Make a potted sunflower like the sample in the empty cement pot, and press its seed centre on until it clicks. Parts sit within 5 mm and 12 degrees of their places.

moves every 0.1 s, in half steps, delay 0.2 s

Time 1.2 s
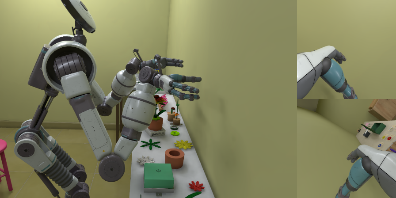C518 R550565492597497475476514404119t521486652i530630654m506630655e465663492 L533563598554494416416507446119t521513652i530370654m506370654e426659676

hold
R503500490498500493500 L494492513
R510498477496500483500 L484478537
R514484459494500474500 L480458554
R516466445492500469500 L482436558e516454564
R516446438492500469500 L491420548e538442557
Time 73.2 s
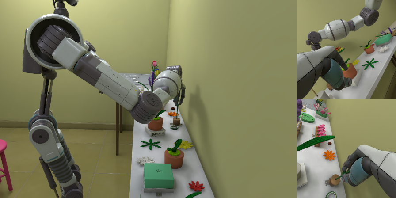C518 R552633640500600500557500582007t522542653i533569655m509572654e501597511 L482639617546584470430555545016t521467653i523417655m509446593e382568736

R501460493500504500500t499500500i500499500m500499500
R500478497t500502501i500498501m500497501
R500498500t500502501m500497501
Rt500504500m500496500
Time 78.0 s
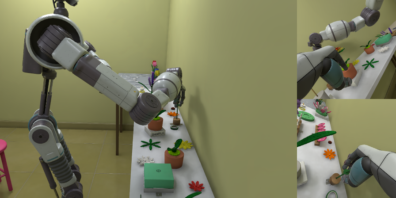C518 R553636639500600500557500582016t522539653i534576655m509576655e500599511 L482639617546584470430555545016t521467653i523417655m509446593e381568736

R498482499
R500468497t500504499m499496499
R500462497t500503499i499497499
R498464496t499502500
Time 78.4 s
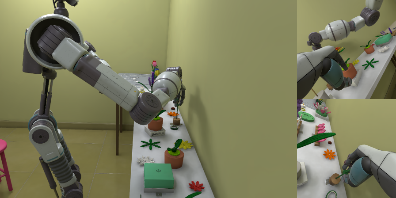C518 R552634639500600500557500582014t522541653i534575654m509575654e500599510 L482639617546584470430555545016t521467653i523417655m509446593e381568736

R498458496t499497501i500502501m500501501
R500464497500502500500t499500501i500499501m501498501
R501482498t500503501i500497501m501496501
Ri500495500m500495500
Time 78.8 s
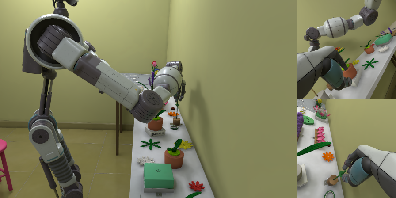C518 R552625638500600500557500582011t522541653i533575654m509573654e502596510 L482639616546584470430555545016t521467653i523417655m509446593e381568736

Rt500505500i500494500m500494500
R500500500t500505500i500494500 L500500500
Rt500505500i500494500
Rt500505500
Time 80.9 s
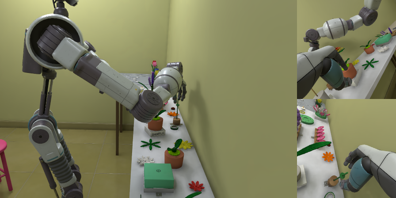C518 R553629640500600500557500582052t522521653i534595655m510594655e501596512 L482639617546584470430555545016t521467653i523417655m509446593e381568736

R501524498
R500524500
R500518500
R500508500
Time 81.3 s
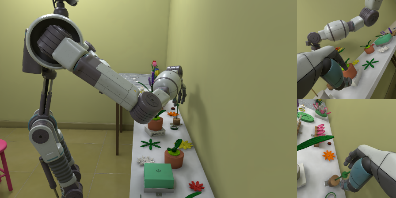C518 R553634640500600500557500582052t522521653i534595655m510594655e500598512 L482639616546584470430555545016t521467653i523417655m509446593e381568736

hold
R500500500t500502501i499497500m499498500
Rt500506501i499494500m499494500
Rt500506500
Rt500506500i500494500m500494500
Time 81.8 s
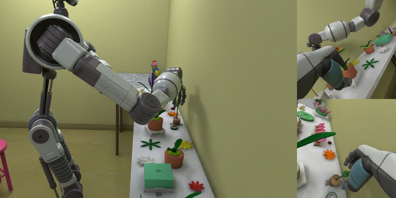C518 R553636640500600500557500582050t522522653i534593655m509593655e499599512 L482639617546584470430555545016t521467653i523417655m509446593e381568736

Rt500505500i500494500m500494500
Ri500494500m500494500
Rt500505500i500494500m500494500
Rt499505500i500494500m500494500
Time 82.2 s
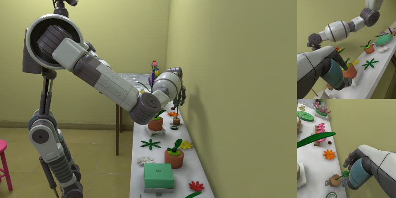C518 R553637641500600500557500582035t522529654i533585655m509585655e499599512 L482639617546584470430555545016t521467653i523417655m509446593e381568736

Rt499506500i500494500m500494500
Rt500505500i500494500m500494500
Rt500506500i500494500m500494500
Rt500506500i500494500m500494500
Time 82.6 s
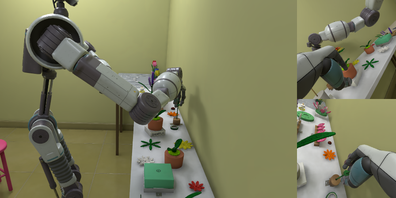C518 R553636641500600500557500582022t521535654i533578655m509578655e499599512 L482639617546584470430555545016t521467653i523417655m509446593e381568736

Rt500501499i500494499m500500499
Ri500493499
Rt500507498i500498499m500496498
Rt501510498m500494499
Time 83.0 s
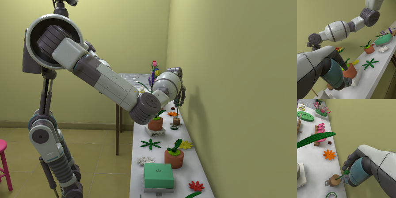C518 R553636641500600500557500582016t521537654i534572655m509576655e499599512 L482639616546584470430555545016t521467653i523417655m509446593e381568736

Rt501509499
Rt500507499m500495499
hold
hold
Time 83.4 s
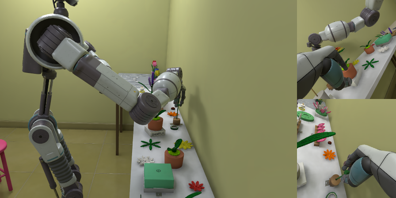C518 R553636641500600500557500582014t522538654i534572655m509575655e499599512 L482639617546584470430555545016t521467653i523417655m509446593e381568736

hold
R500496500
R500492500i499498499
R500488500t500507498
R500488500
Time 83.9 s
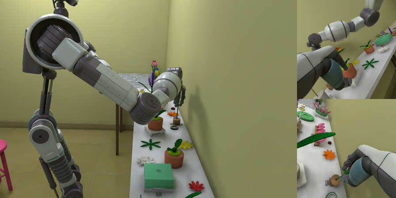C518 R553636640500600500557500582015t522538654i534572655m509575656e499599512 L482639617546584470430555545016t521467653i523417655m509446593e381568736

R500488500i500498500m500495498
R500488500
R500488500
R500488500t499508498
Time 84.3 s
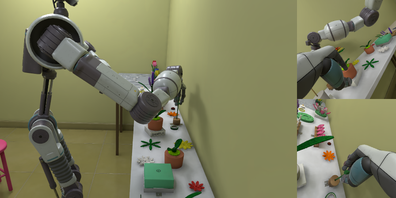C518 R553633641500600500557500582014t522538654i534572655m509575656e500599512 L482639617546584470430555545016t521467653i523417655m509446593e381568736

hold
hold
Rt500508498
hold
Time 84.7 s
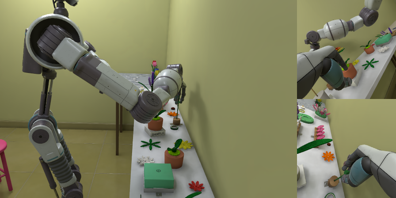C518 R553631641500600500557500582014t522538654i534571655m509575656e501598512 L482639617546584470430555545016t521467653i523417655m509446593e381568736

R500498500
R498488499
R498474499
R498462496
R496458486499504502500
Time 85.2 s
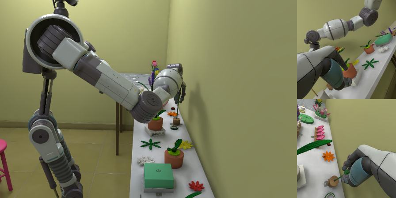C518 R553631640500600500557500582014t522538654i534571655m509575656e501597512 L482639617546584470430555545016t521467653i523417655m509446593e381568736

R491460455499514502500
R486466425500522500500e493494434
R480474404500528500500e485498416
R478476400500530500500e482500416
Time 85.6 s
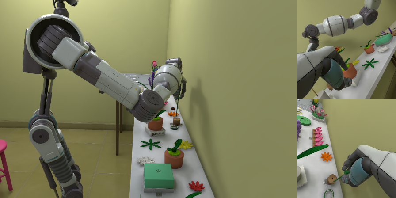C518 R552622634500600500563500578014t522538654i534571655m509575656e502595509 L482639617546584470430555545016t521467653i523417655m509446593e381568736

R478480400499530502500e478500418
R481482399499530502500e477498420
R481482399499530502500e474494423
R481484399499530502500e473492424
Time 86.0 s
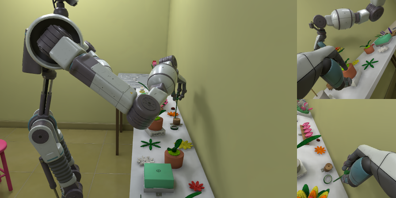C518 R547617613500600500578499563014t522538654i534571655m509575656e498595491 L482639616546584470430555545016t521467653i523417655m509446593e381568736

R481482399499530502500e473488424
R482482398499530502500
R482484398499528502500
R482484398499528502500
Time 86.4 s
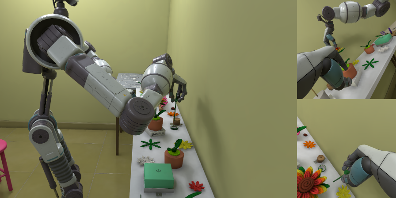C518 R543613592500600501590499544014t522538654i534571655m509575656e492593474 L482639616546584470430555545016t521467653i523417655m509446593e381568736

R485484398499530502500
R485484398499530502500
R485484398499530502500e463460426
R488484397497530503500
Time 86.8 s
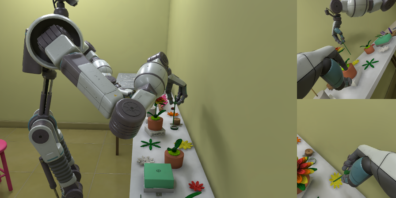C518 R540609570500600501597499524014t522538654i534571655m509575656e484590458 L482639617546584470430555545016t521467653i523417655m509446593e381568736

R491484397499530502500
R492488396499530502500
R498490395497530500500
R501494398499530502500
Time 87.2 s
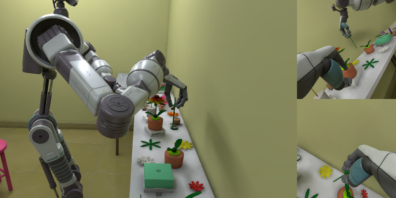C518 R537606548500600501600500502014t522538654i534571655m509575656e475581442 L482639617546584470430555545016t521467653i523417655m509446593e381568736

R507506406499528502500
R514514420499526502500
R515520442499522502500e478468473
R513520461498516499500
